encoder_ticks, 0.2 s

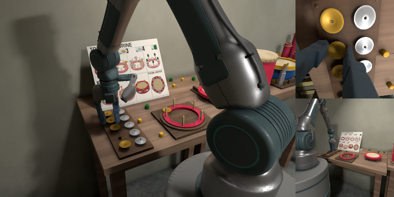R joints -28 31 115 -4 36 -136, 461 217 30, 0 -5 -100, -21 -98 5, 34. Torso joints 45. Camera -230 273 491, 85 -23 -48, -27 -96 -1
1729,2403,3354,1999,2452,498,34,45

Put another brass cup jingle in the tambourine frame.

1729,2400,3355,1999,2454,497,30,45
